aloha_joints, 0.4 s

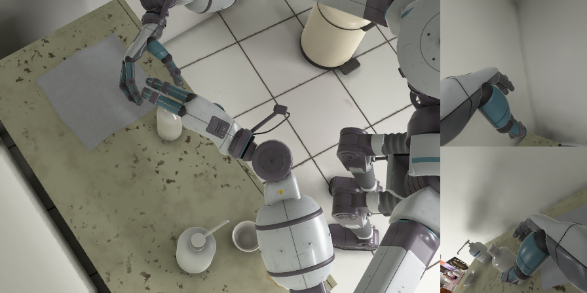R joints 98 30 -50 83 121 -60 20, 793 58 125, -59 74 -31, 78 62 0, 92, tips 21 2 153, 30 114 155, 6 114 154. L joints 130 71 -67 130 35 -48 88, 735 195 393, 70 -47 -54, -66 -13 -74, 95, tips 22 0 153, 30 -116 155, 6 -116 154. Torso joints 270. Camera 644 734 1565, -2 -36 -93, -98 -16 9
[2.276, 1.238, -1.174, 2.268, 0.616, -0.837, 1.542, 0.80, 0.022, 0.000, 0.153, 0.030, -0.116, 0.155, 0.006, -0.116, 0.154, 1.706, 0.522, -0.877, 1.440, 2.114, -1.049, 0.354, 0.77, 0.021, 0.002, 0.153, 0.030, 0.114, 0.155, 0.006, 0.114, 0.154, 0.270]

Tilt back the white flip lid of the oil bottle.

[2.277, 1.238, -1.174, 2.267, 0.618, -0.837, 1.541, 0.80, 0.022, 0.000, 0.153, 0.030, -0.116, 0.155, 0.006, -0.115, 0.154, 1.705, 0.521, -0.907, 1.472, 2.106, -1.017, 0.364, 0.77, 0.022, 0.002, 0.153, 0.030, 0.113, 0.155, 0.006, 0.114, 0.154, 0.269]
